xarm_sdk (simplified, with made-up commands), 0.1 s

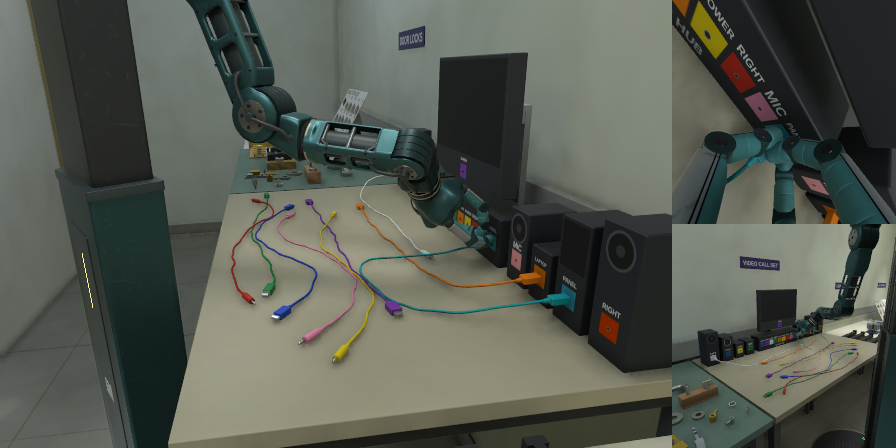R 436 -340 909, 70 -40 -59, -18 -90 40, 6, tips 0 -11 150, -9 -5 138, -11 6 151. Base. Camera -306 -850 1210, 58 75 -30, 79 -62 -3
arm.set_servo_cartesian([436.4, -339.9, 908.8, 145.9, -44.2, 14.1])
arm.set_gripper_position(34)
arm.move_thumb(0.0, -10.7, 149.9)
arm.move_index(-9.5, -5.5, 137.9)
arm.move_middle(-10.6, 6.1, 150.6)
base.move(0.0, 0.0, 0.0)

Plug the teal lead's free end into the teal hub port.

arm.set_servo_cartesian([440.4, -341.3, 904.9, 145.6, -44.3, 14.5])
arm.set_gripper_position(38)
arm.move_thumb(0.0, 8.3, 137.9)
arm.move_index(-11.5, -6.5, 135.9)
arm.move_middle(15.4, -8.9, 130.6)
base.move(0.1, 0.0, 0.0)
